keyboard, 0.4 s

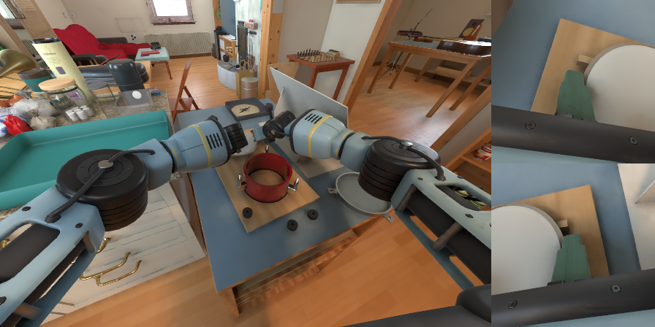R 51 420 616, -34 67 67, 89 -1 46, 0. L -114 420 533, -38 67 63, 87 2 50, 0. Base. Head -8 44. Camera 456, 0 69 72, 100 0 0

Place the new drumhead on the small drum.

R> a13 r41 s5 L> a10 r41 s4
